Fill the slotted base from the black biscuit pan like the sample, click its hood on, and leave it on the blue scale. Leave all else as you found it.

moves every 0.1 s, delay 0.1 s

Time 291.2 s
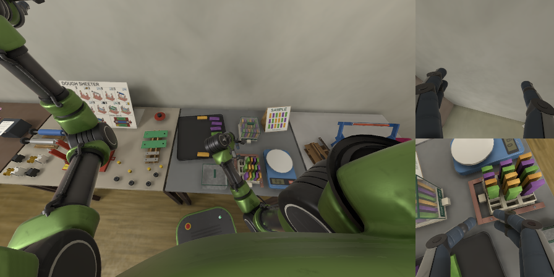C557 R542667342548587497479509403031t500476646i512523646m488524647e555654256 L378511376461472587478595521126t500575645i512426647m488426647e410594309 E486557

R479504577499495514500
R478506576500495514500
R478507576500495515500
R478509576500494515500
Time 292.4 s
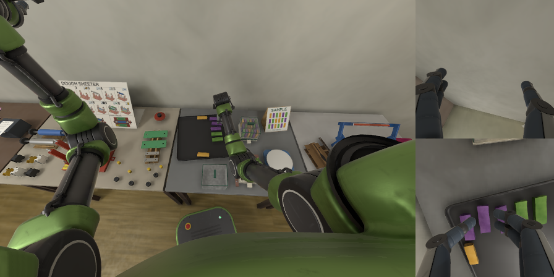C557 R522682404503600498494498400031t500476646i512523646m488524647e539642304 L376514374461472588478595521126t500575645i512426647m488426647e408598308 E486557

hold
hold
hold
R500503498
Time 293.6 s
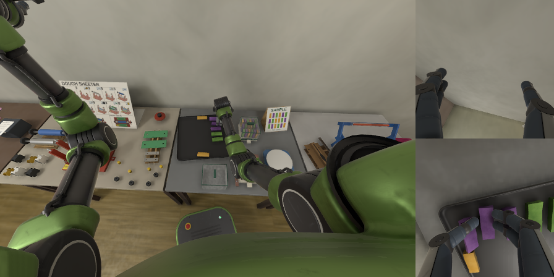C557 R522686407500600499496499400022t500481645i512520646m488520646e542639307 L378511375461471587478595521126t500575645i512426647m488426647e410594309 E486557

R501505499t500503499i500497499m500497499
Rt500505498
hold
Rt500504499
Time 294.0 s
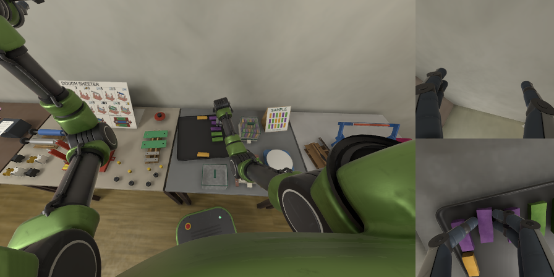C557 R520691405500600499495499400024t500479645i512521646m488521647e540643304 L376514375461472588478595521126t500575645i512426647m488426647e408598308 E486557

hold
R499501499
R496501499
R489500499
R481500499
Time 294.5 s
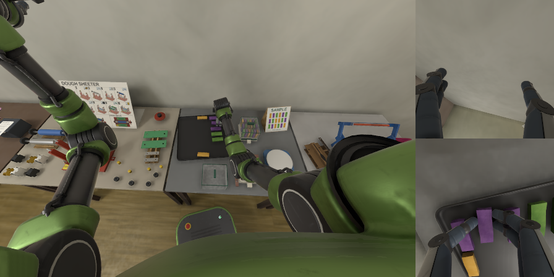C557 R520691406500600499495499400024t500479645i512521646m488521647e540642305 L376514375461472588478595521126t500575645i512426647m488426647e408598308 E486557

R473500498
R469500498
R466500498
R466500497
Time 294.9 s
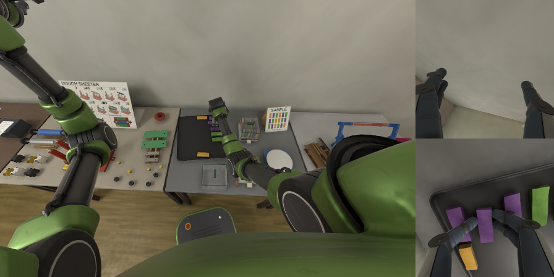C557 R512691405500600498495498400024t500479645i512521646m488521647e536641306 L376514375461472588478595521126t500575645i512426647m488426647e408598308 E486557

R467500495500501500500
R470500493
R476500492
R485500492
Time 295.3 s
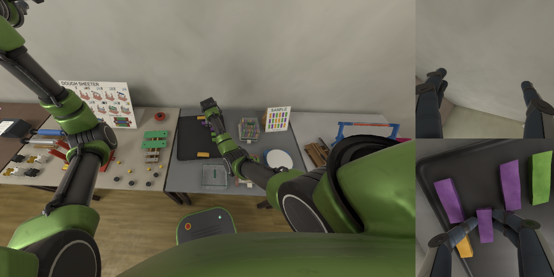C557 R502691404500600499495499400024t500479645i512521646m488521647e532639307 L376514375461472588478595521126t500575645i512426647m488426647e408598308 E486557

R493500493
hold
hold
hold
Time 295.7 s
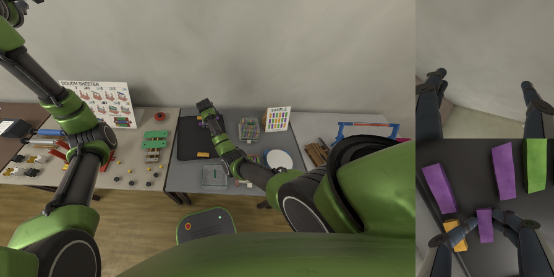C557 R498691402500600499494499400024t500479645i512521646m488521647e530640306 L376514375461472588478595521126t500575645i512426647m488426647e408598308 E486557

hold
Rt500502500i500498500m500498500
Rt500499500i500499500m500499500
Rt500498500i500502500m500502500
Rt500497500i500503500m500503500
Ri500503500m500503500
hold
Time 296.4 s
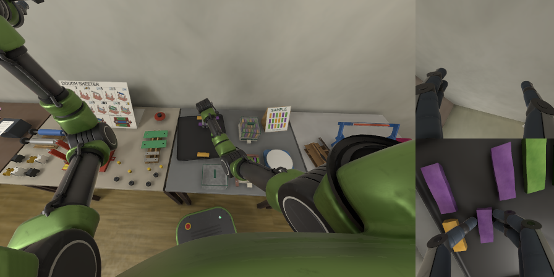C557 R497691402500600498494498400028t500478645i512523647m488523647e530640306 L376514375461472588478595521126t500575645i512426647m488426647e408598308 E486557

Rt500497500
hold
R501499500500500501500i500499500m500499500
R501497500500501502500t500499501
R502494500500502506500
R503493499499504510500
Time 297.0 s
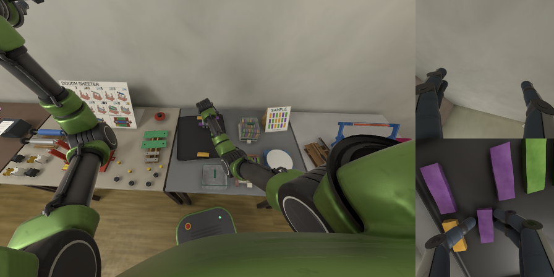C557 R498691402500600498494498400031t500475645i512524647m488523647e530640306 L376514375461472588478595521126t500575645i512426647m488426647e408598308 E486557

R505491499499505516500t500501500
R507491499498507522500
R509490500498508528500
R511491500497510532500
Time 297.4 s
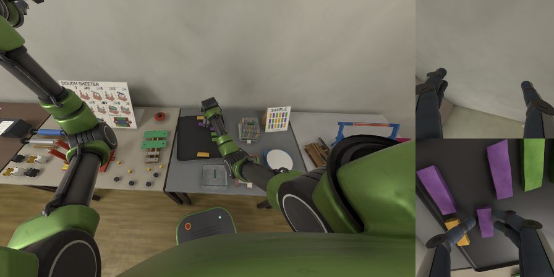C557 R498689402484599498489496401031t500475646i512523647m488523647e534641304 L376514374461472588478595521126t500575645i512426647m488426647e408598308 E486557

R511491500497510533500
R511492499497510533500
R509493499498509530500
R507496499498508526500
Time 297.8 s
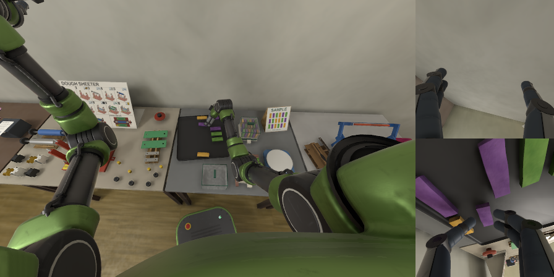C557 R500686402449586498481487403030t500476646i512523647m488523647e542645302 L376514375461472588478595521126t500575645i512426647m488426647e408598308 E486557

R504498499498507520500
R503499499499505515500
R502499499500503510500
hold
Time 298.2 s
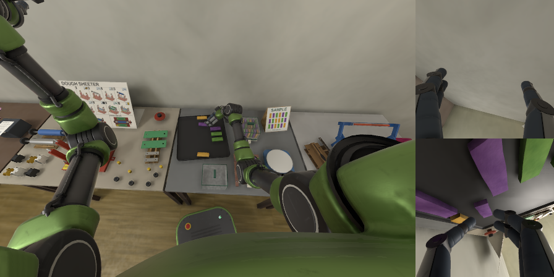C557 R502685403429570502478480405030t500476646i512523647m488523647e547647299 L376514375461472588478595521126t500575645i512426647m488426647e408598308 E486557

hold
hold
R500500499
hold
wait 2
